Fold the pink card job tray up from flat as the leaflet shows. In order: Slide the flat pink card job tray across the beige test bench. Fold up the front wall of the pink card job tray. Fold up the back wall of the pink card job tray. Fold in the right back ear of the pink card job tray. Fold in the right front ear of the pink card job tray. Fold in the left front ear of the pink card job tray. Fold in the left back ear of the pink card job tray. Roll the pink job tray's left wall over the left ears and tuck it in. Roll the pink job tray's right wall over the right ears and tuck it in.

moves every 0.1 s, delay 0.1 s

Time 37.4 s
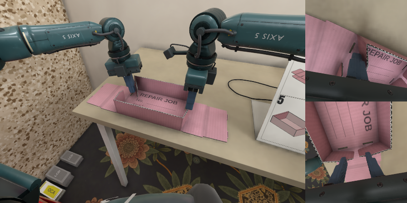C542 R528577333500600501533499594043e586519285 L485586359523597492597477488000e412531321 E517542

hold
L484501499
L464501492500500499500
L453502492
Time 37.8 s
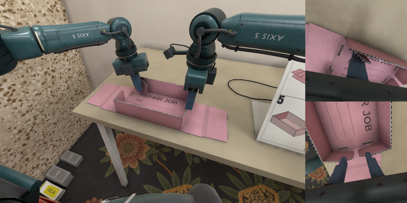C542 R528577333500600501533499594043e586519285 L483586359524597492596475488000e407532318 E517542

L452503495e466500477
L453504501
L453504508
L453505512
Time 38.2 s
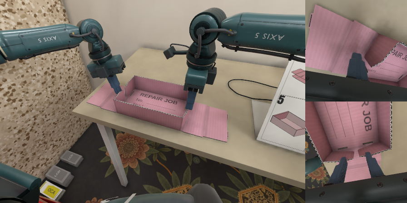C542 R528577333500600501533499594043e586519285 L463587358525597492596474488000e394533309 E517542

L454505513
L454504513
R501514501 L457505513
R504514500 L474508508
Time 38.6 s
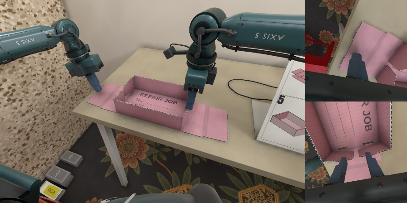C542 R528577333500600501533499594043e586519285 L443588363525597492596474488000e389535304 E517542

R506514499 L492509503
L500506501
R503513500 L501503501
hold
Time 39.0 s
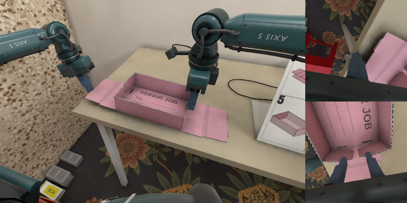C542 R530577333500600501533499594043e587519285 L438590364525597492596475488000e388536303 E517542

hold
L509501498
L518498496
R498513501 L519488495
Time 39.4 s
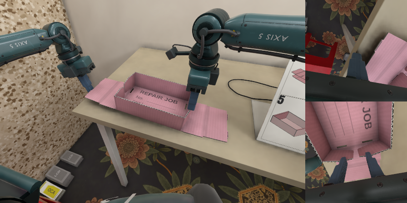C542 R530577333500600501533499594043e587519285 L441590363524597492596475488000e389536304 E517542

R496512502 L517478496500501500515e503490502
R496513502 L521477494500502500500
R499513501 L522482495500502502527
L522487495502504504500
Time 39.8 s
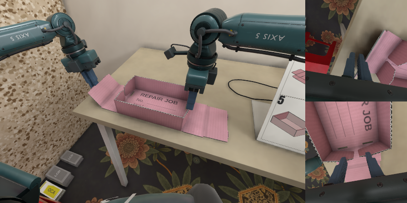C542 R529577333500600501533499594043e586519285 L448582361523597492596476487017e391532306 E517542

L523487494504506507523
L525483493505509510500
L525480493505510511521
L523482495507508508500
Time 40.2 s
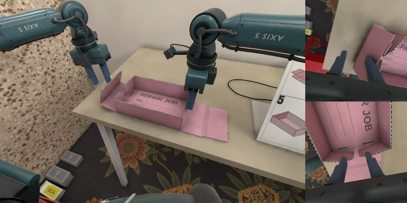C542 R529577333500600501533499594043e586519285 L459573357509600498596491474053e397528310 E517542

L520487497509505504500
L518491498510503502500
L519493499511503501500
L526500498513502498500
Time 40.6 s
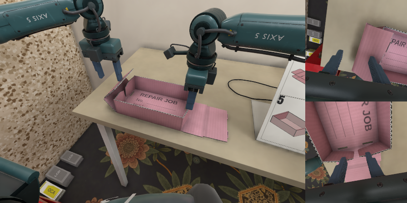C542 R529577333500600501533499594043e586519285 L467568356505599513595500467060e400524312 E517542

L531509498516501495500e502498501
L526518500517500494500
L517523503517500494500
L507528506517500494500
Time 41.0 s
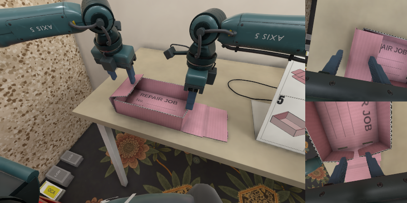C542 R529577333500600501533499594043e586519285 L477573355511593534594501467060e399526312 E517542

L501527507517500494500
L498523506514500495500
L497520506510500497500
L497517505509499498500
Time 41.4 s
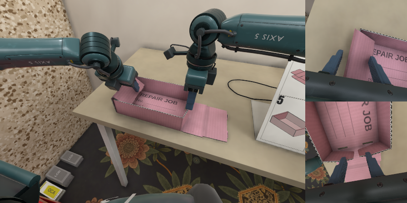C542 R529577333500600501533499594043e586519285 L478582356520582554594500466060e394532309 E517542

L497514504508499498482
L498510503505500499500
L499508502
hold
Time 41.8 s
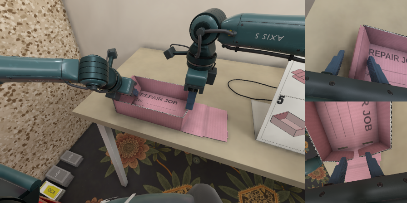C542 R529577333500600501533499594043e586519285 L478586357522575562594500466045e392535308 E517542

hold
L499502502500500500460
L499502502500500500460
L499501502500499500467
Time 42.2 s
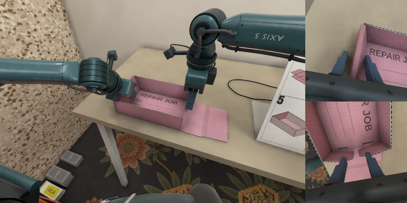C542 R529577333500600501533499594043e586519285 L478587357522575562594500466029e392535308 E517542

hold
hold
hold
L501502501500499501497
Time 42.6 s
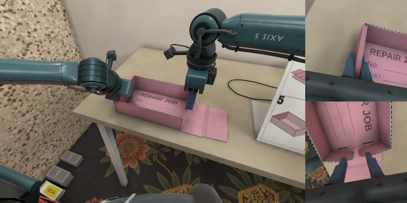C542 R529577333500600501533499594043e586519285 L477587357523575562594500466009e392535307 E517542

L501505502
L501510501
L501514501
L501518501
